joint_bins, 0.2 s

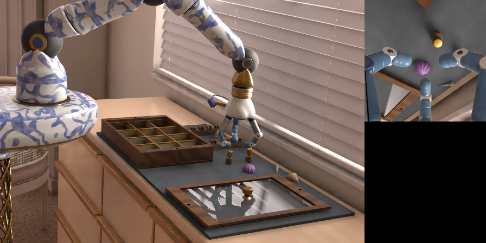R joints 26 55 2 76 -2 50 -29, 572 -234 76, -1 0 -100, 99 10 -1, 43, tips 0 -30 133, 26 15 132, -25 15 132. Torso joints 539. Base. Camera -344 -1636 614, 45 85 -27, 89 -45 7

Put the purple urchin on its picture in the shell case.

136 144 130 95 125 145 112 77 128 128 128 128 128 128 128 128 128 128 128 128 128
